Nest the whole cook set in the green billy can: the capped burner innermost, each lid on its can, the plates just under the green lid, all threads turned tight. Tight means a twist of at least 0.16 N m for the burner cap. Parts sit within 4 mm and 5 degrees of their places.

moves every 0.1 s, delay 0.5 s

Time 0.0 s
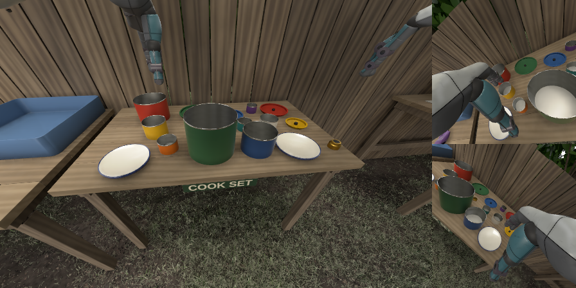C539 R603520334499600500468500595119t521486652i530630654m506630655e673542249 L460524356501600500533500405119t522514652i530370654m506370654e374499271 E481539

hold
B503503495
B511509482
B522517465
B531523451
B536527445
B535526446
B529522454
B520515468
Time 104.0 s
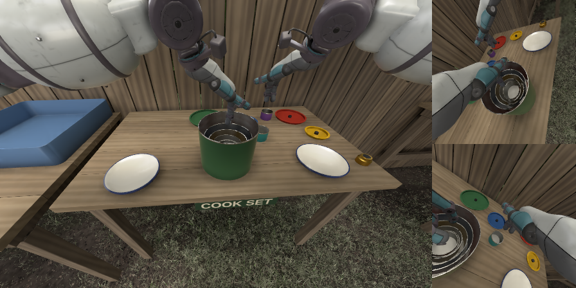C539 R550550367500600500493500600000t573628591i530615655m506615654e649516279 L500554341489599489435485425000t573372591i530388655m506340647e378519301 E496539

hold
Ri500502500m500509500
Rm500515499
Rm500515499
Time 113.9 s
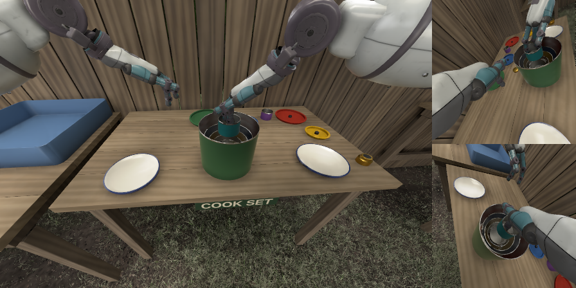C539 R522562345511599492426514565000t573628591i529609655m506655650e642513287 L448550360500600500428500431000t573372591i530388655m506340647e348532272 E496539

hold
R501501500
hold
R500500500
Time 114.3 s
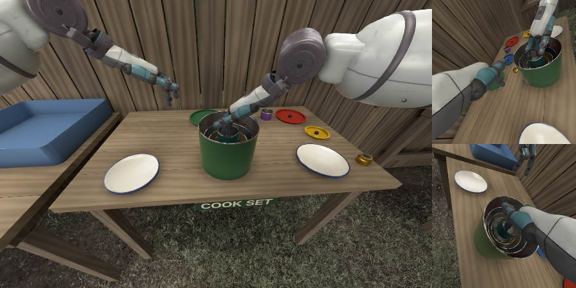C539 R522571345511599492425514565000t573628591i529609655m507655650e642517288 L448550360500600500428500431000t573372591i530388655m506340647e348532272 E496539

hold
hold
R500507500
R499514500500501500500i500497500m500504498
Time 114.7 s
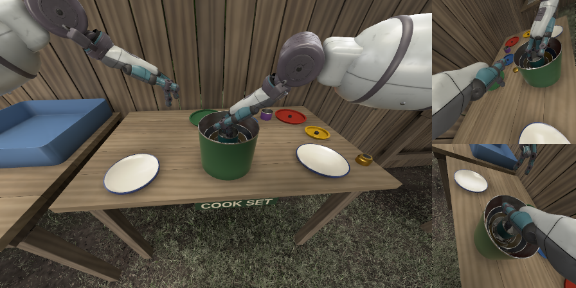C539 R523572345511599492425514565000t573628591i529609655m506655650e643517288 L448550360500600500428500431000t573372591i530388655m506340647e348532272 E496539

R499518500
R499518501i500496500
R500520500m499504498e500511502
R501520499
R501519499i500497500
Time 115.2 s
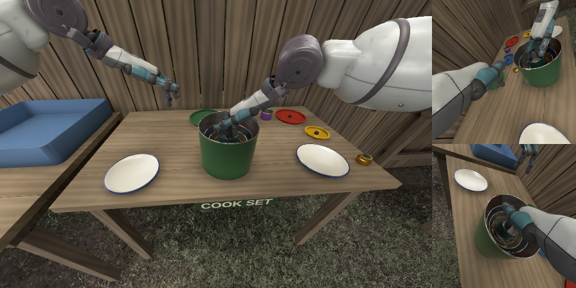C539 R522575345511599491426514566000t573628591i529609655m507655650e642518288 L448550360500600500428500431000t573372591i530388655m506340647e348532272 E496539

R500517499m499503498
R500514498
R500509498
Ri500498501
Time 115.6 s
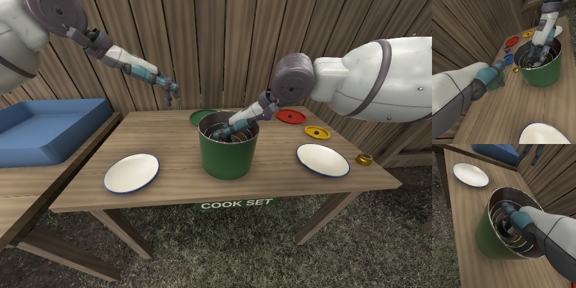C539 R522583345512599491426514566000t573628591i529609655m507655650e643521289 L448550360500600500428500431000t573372591i530388655m506340647e348531272 E496539

R500501500m499503499
Ri500498500
Rm499502499
Ri500501500
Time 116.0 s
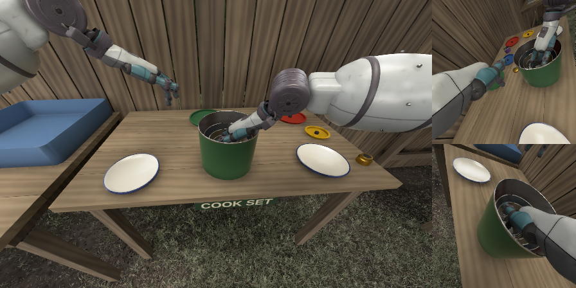C539 R522589344511599492426514566000t573628591i529609655m507655649e643523289 L448550360500600500428500431000t573372591i530388655m506340647e348531272 E496539

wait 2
Ri500501500m499501500
Ri500502500
Rm499501500
Ri500502500
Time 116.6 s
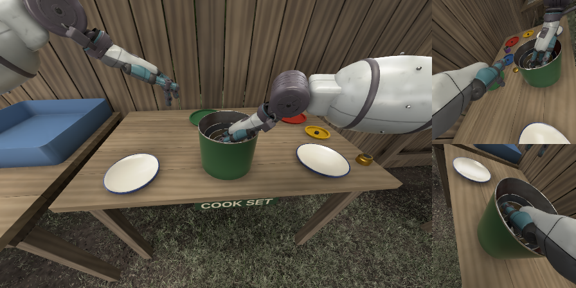C539 R522589344511599492426514566000t573628591i528610655m507655649e643523289 L448550360500600500428500431000t573372591i530388655m506340647e348531272 E496539

hold
Rm499501499
Ri500501500
hold
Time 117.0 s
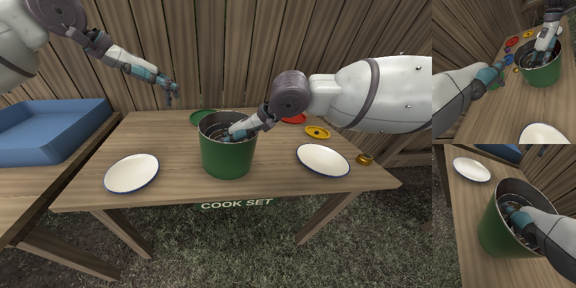C539 R522589344511599492426514566000t573628591i528612655m506656649e643523289 L448550360500600500428500431000t573372591i530388655m506340647e348531272 E496539

hold
R501492499i500504500
R502481498e503495496
R502469499i500504500e500491497
